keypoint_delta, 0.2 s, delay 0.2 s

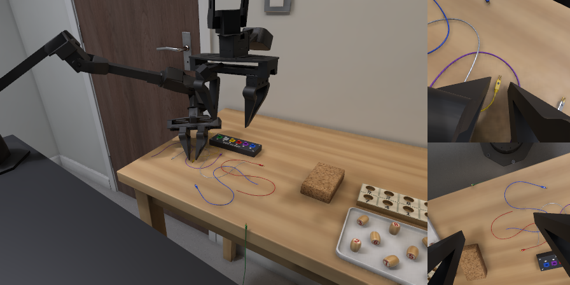R 26 181 445, 2 100 -4, -80 4 60, 66. L -66 371 634, -4 76 -65, -97 12 19, 17. Camera 383, -1 46 89, 100 2 0

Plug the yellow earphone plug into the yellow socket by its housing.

R500500500500500500500500500 L500501501519498495485502502
